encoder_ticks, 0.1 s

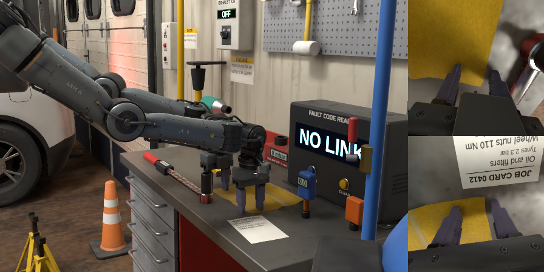R joints 46 -2 -5 38 -13 -81 -80, 660 -188 13, 3 0 -100, -99 -13 -3, 49. L joints 50 -15 -19 27 -18 -77 -36, 621 -6 13, 3 1 -100, -98 -21 -3, 48. Torso joints 548. Base. Camera 180 -1297 493, 29 93 -22, 96 -29 0
2566,2026,1996,2477,1900,1122,1138,49,2616,1872,1829,2356,1840,1177,1637,48,548,0,0,2048

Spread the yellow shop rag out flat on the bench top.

2562,2025,1995,2479,1900,1122,1139,9,2612,1874,1828,2361,1838,1176,1639,8,548,0,0,2048
